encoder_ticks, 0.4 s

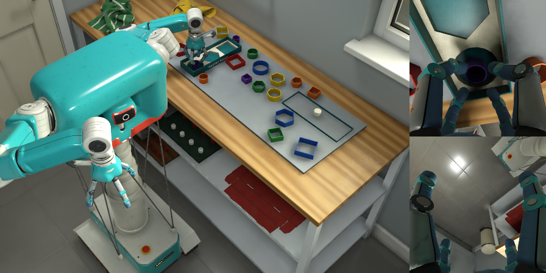R joints 108 66 -70 96 -64 106 148, 430 -242 387, 0 0 -100, 0 100 0, 126, tips 0 -73 123, 72 0 123, 0 72 123, -72 0 123. L joints -64 9 70 128 -113 102 -27, -127 549 66, -1 0 -100, 89 45 -1, 42, tips 0 28 123, 27 0 123, 0 -28 123, -28 0 123. Torso joints 415. Base. Camera 1184 -561 1459, -50 44 -75, 67 74 -2
3280,2804,1247,3143,1325,3249,3731,126,0,-73,123,72,0,123,0,72,123,-72,0,123,1316,2151,2850,3509,768,3214,1744,42,0,28,123,27,0,123,0,-28,123,-28,0,123,415,0,0,2048

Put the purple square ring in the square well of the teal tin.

3280,2804,1246,3143,1325,3248,3731,126,0,-73,123,72,0,123,0,72,123,-72,0,123,1382,2296,2819,3500,780,3249,1776,44,0,29,123,28,0,123,0,-28,123,-28,0,123,415,0,0,2048
